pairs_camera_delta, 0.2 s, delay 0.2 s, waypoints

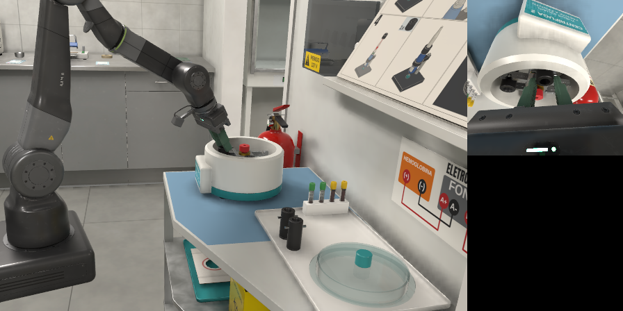R -28 -31 1322, 36 76 55, -57 -29 77, 29. Base. Camera 532, 5 -95 -32

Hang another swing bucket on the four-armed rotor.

position x=-1 y=+9 z=+3 rotation rx=+0.1 ry=+0.2 rz=+0.2 grip=-8 | base forward=+0 left=+0 turn_left=+0.0
